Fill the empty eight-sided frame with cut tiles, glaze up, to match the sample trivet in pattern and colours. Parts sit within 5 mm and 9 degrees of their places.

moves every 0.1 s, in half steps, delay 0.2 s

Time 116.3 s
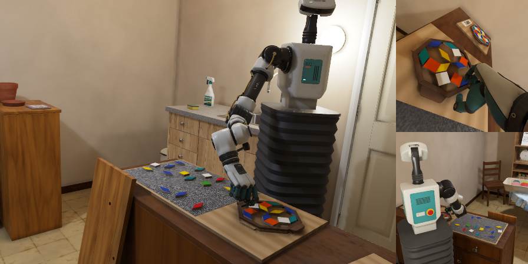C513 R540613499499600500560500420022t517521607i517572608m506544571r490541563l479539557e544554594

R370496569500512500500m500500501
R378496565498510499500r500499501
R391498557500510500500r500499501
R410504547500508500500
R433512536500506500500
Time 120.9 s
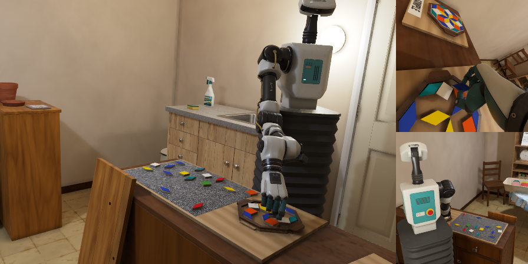C513 R571614474500600501495501400010t518529607i518563608m506545563r490543556l478542551e583556576

R506506501
R504500502499500502500
hold
hold
hold
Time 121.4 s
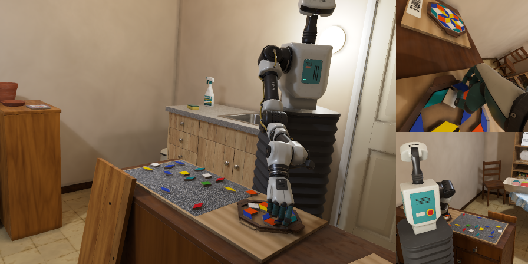C513 R573617473500600500493500400010t518529607i518563608m506545563r490543556l478542551e585555575

hold
R498500504500498500500
R498502504500496500500
R500504504500496500500
hold
hold
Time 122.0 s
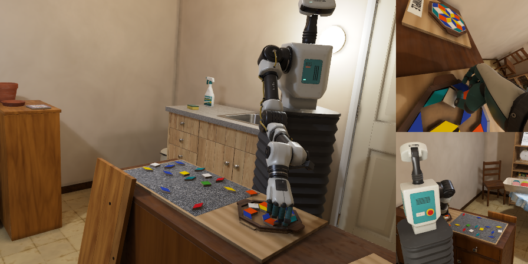C513 R573618473500600500495500400010t518529607i518563608m506545563r490543556l478542551e584555575

R502498501
hold
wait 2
Rt500502499i501496499
R503498504t500499500i500499500
Rt500498500i500502500
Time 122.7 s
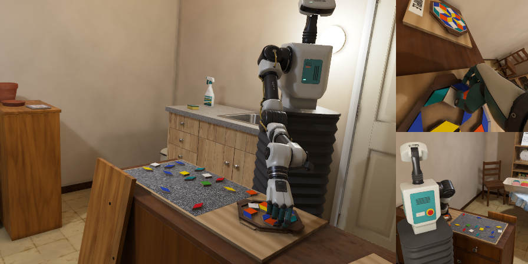C513 R573618473500600500495500400010t518529607i518563608m506545563r490543556l478542551e584555575

R501496503t499495500i499504499
R502486501t499490501i499511499m500499503r500499502l500499501
R501476503t499490501i499512499m500499506r500498505l501497503
R498474508500502500500t499495499i499508500m500500506r500499504l501498505
R493474519500504500500i500502500m500500506r500498506
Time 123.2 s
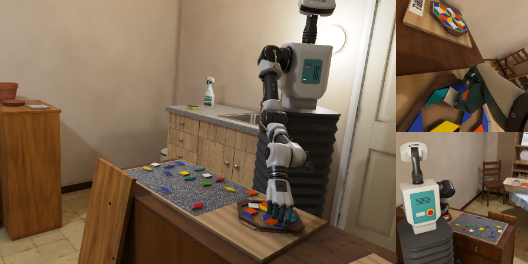C513 R573617473500600500495500400022t517521608i517571608m506544565r490543557l478541551e584555576

R481482542500510500500m500500505r500499505l500500502
R468490564500518500500m500500504r500499504l500500503
R453496595500528500500
R442496612500532500500r500500502
R439498624502534501500m500500501r500500501l500500502
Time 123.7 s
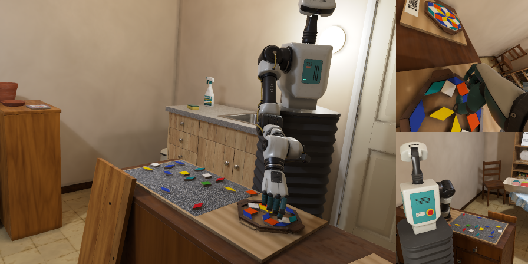C513 R567613483500600500485500401027t517518606i517576608m506544573r490540565l478539557e580564590

R438498625502536501500
R437498627500538500500
R435498626500536500500
R435498626502536501500l501500500
R436498624503536499500
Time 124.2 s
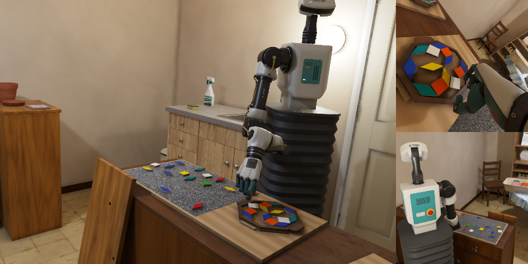C513 R551613515500600499455499411027t516518606i517576608m506544574r490540566l478539559e567571621

R436498624503536499500
R435498626502538501500
R437498623500536500500
R438500621500536500500
R442500612502534501500
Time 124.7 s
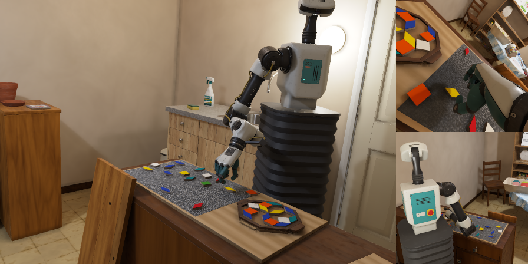C513 R534613548500600500428500430027t516518606i517576608m506544574r490540566l479539559e546560649

R449500602502530501500
R461506579502524501500
R471516559502518501500
R481524538500512500500
R489526521500508500500
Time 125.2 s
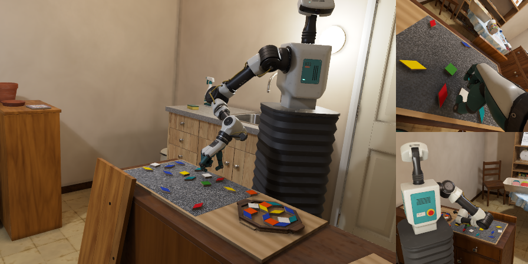C513 R521614574500600500413500451027t516518606i517576608m506544574r490540566l479539559e529539663

R496522509
R500514500
R503506499
hold
hold
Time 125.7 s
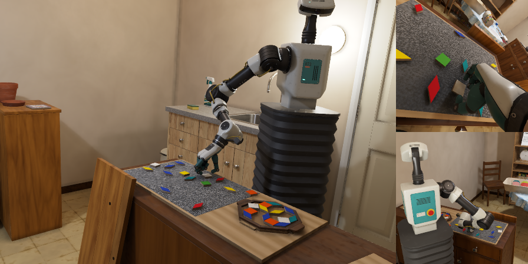C513 R519620579500600500411500455027t516518606i517576608m506544574r490540566l479539559e532541665

hold
hold
hold
R503500495
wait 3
R500506500t500505500i500495500
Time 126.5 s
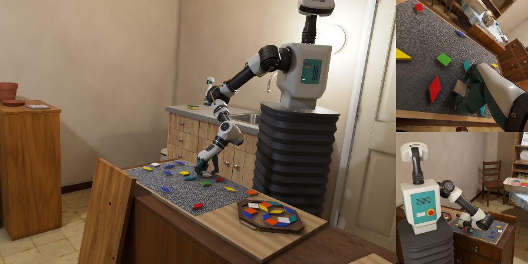C513 R519620578500600500411500455027t516518606i517576608m506544574r490540566l479539559e532542664

R500512500
R501508498500498500500i500495500
Ri501495500
Ri501495500
Rt500497500i500499500
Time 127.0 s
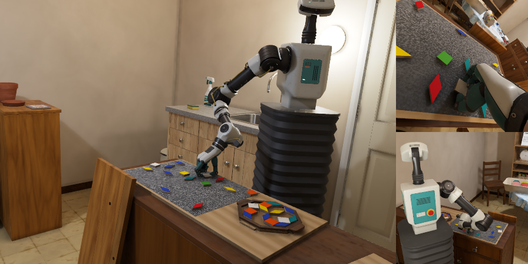C513 R518622578500600500411500454020t516522606i517570608m506544574r490540566l479539559e534543665

Rt500500499i500499499m500500499r500500499l500500499
Rt500504499i500497498m500500497r500500497l500500497
Ri501495498
R503496499t500505499i501493498m500500497r500500497l501500497
R503484499t501505499m500500497r500500497
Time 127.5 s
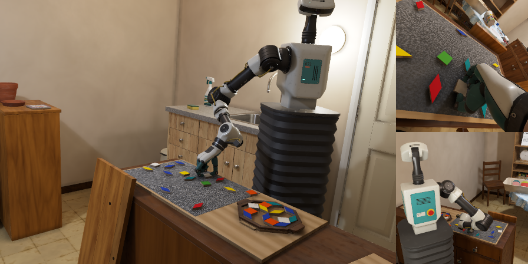C513 R518622578500600500411500454019t516523606i517568607m506544572r490540564l479539557e534543665

R504468497t501506498i501493498m500500497l501501498
R506454492500498500500m500500497r500500497l500500498
R513450482500494500500m500500497l500500498
R534466459502484501500t499505498m500500497r500501497l500500498
R556484432502474501500
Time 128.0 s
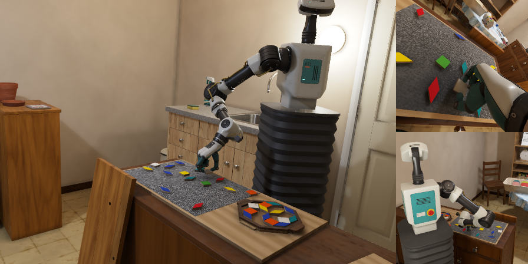C513 R519614577500600499412500453018t517523607i517568608m506544567r490540560l479540554e526536663

R576494406500466500500m500500497r500501498l500501498
R588496390500458500500
R595498382500454500500
R595498380500454500500m500501499r499501499l500501499
R595498382500454500500
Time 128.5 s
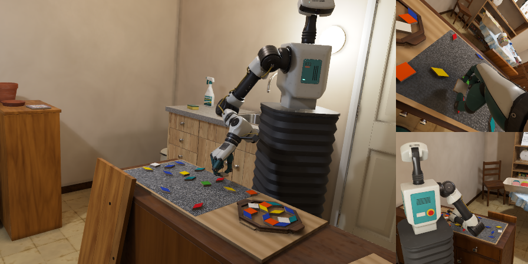C513 R538612553500600500431500428018t517523607i517568608m506544563r490541557l478541551e551562652

R595498380500452500500
R597498381500452500500
R593498385500454500500
R586498395498458499500
R577498404498462499500
